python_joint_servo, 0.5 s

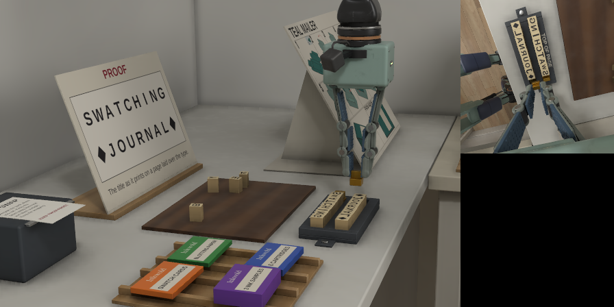R joints -14 14 -3 133 1 32 92, 361 67 75, 0 0 -100, 99 15 0, 15. Torso joints 317. Camera -37 1144 377, 49 -84 -24, -87 -49 -3
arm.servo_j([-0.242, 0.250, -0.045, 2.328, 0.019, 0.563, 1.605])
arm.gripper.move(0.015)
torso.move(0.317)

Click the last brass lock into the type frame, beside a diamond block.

arm.servo_j([-0.246, 0.250, -0.045, 2.353, 0.021, 0.545, 1.612])
arm.gripper.move(0.000)
